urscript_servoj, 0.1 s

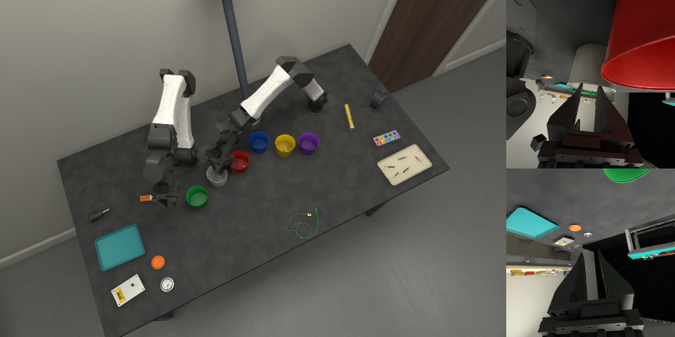R joints -31 -37 127 47 87 -8, 269 -423 965, 61 -30 -73, 40 92 -5, 25. L joints 80 30 89 16 102 12, 182 -222 863, 32 -64 -70, 89 45 0, 26. Camera 704 -323 2033, -37 18 -91, 44 90 0
servoj([-0.5491, -0.6373, 2.2205, 0.8128, 1.5135, -0.1375]) # right
rq_move(170) # right
servoj([1.3882, 0.5255, 1.5579, 0.2782, 1.7732, 0.2013]) # left
rq_move(168) # left

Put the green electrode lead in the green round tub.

rq_move(169) # right
servoj([1.3882, 0.5255, 1.5570, 0.2795, 1.7732, 0.2013]) # left
